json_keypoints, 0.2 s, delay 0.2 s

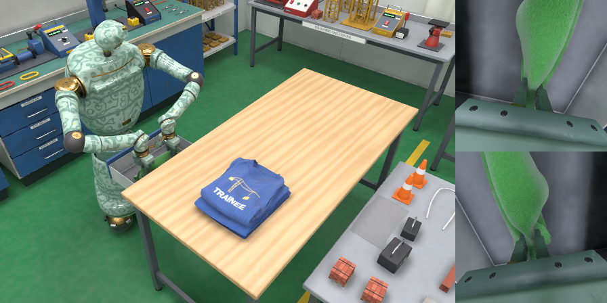R 461 -141 705, 1 0 -100, 100 1 1, 15. L 459 36 705, 0 0 -100, -100 -2 0, 16. Base. Camera 1687 -955 2033, -49 58 -65, 77 64 -1
{"right": {"points": [460.1, -140.9, 825.5, 443.1, -141.2, 705.4, 478.4, -141.0, 705.6]}, "left": {"points": [458.9, 35.7, 825.5, 440.9, 35.4, 705.5, 476.6, 36.0, 705.4]}, "base": [0.0, 0.0, 0.000]}

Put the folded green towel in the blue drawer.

{"right": {"points": [448.9, -140.3, 816.7, 434.7, -140.7, 696.6, 464.6, -140.4, 696.8]}, "left": {"points": [447.8, 36.1, 817.1, 432.7, 35.8, 697.1, 462.7, 36.3, 697.1]}}
